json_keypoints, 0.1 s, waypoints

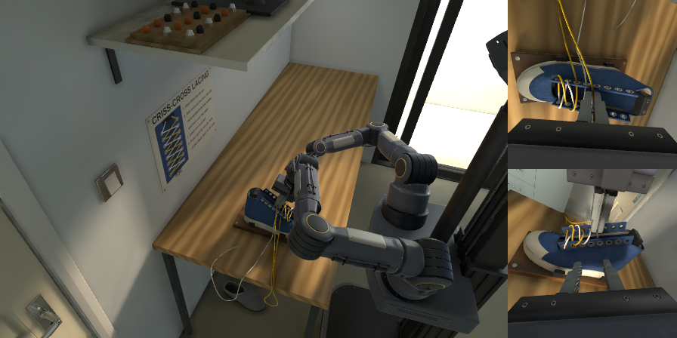R 500 -121 126, 35 84 -41, 83 -7 56, 36. L 512 -28 148, 36 -3 -93, 93 -7 36, 3. Base. Camera 363 818 1047, 21 -73 -65, -96 -28 0
{"right": {"points": [458.2, -222.0, 175.7, 476.9, -119.1, 110.6, 522.9, -122.8, 141.7]}, "left": {"points": [468.9, -24.0, 260.3, 522.3, -28.4, 152.3, 501.2, -26.9, 144.2]}, "base": [0.0, 0.0, 0.000]}

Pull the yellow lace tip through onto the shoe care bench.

{"right": {"points": [458.3, -221.6, 175.6, 481.0, -119.1, 113.0, 519.8, -122.4, 139.2]}, "left": {"points": [466.0, -23.9, 248.4, 519.7, -28.4, 140.6, 498.0, -26.8, 132.3]}, "base": [0.0, -0.1, -0.001]}
